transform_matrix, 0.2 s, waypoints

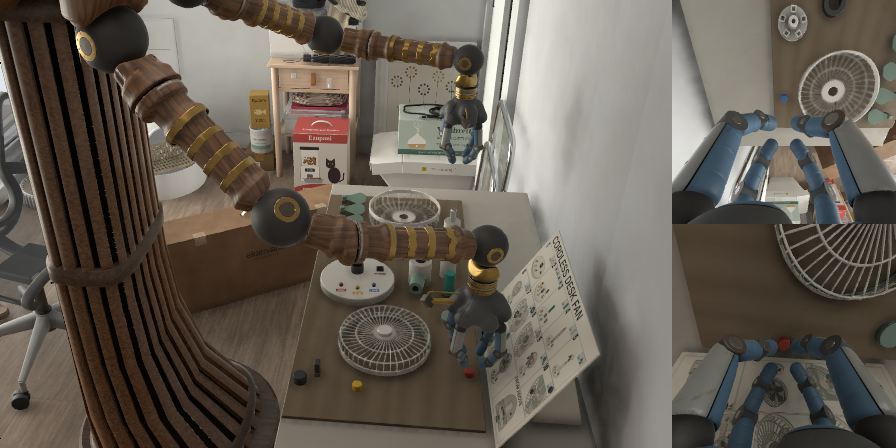R 799 -279 850, -1 0 -100, 65 76 0, 33, tips 0 -27 179, 27 0 179, 0 27 179, -27 0 179. L 790 407 1000, 0 0 -100, -70 -71 0, 33, tips 0 26 179, 26 0 178, 0 -26 178, -27 0 178. Base. Camera 623 -1470 1886, -9 85 -52, 99 10 0
right matrix: -0.760 0.650 -0.007 0.799 0.650 0.760 0.001 -0.279 0.006 -0.003 -1.000 0.850; gripper: 0.033; thumb: 0.000 -0.027 0.179; index: 0.027 0.000 0.179; middle: 0.000 0.027 0.179; ring: -0.027 0.000 0.179
left matrix: 0.709 -0.705 -0.003 0.790 -0.705 -0.709 -0.002 0.407 -0.001 0.004 -1.000 1.000; gripper: 0.033; thumb: 0.000 0.026 0.179; index: 0.026 0.000 0.178; middle: 0.000 -0.026 0.178; ring: -0.027 0.000 0.178
base: 0.000 0.000 0.000

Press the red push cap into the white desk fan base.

right matrix: -0.761 0.648 0.001 0.798 0.648 0.761 0.000 -0.280 -0.001 0.000 -1.000 0.848; gripper: 0.034
left matrix: 0.709 -0.705 -0.004 0.790 -0.705 -0.709 -0.001 0.407 -0.002 0.004 -1.000 1.000; gripper: 0.034; thumb: 0.000 0.027 0.179; index: 0.027 0.000 0.178; middle: 0.000 -0.027 0.178
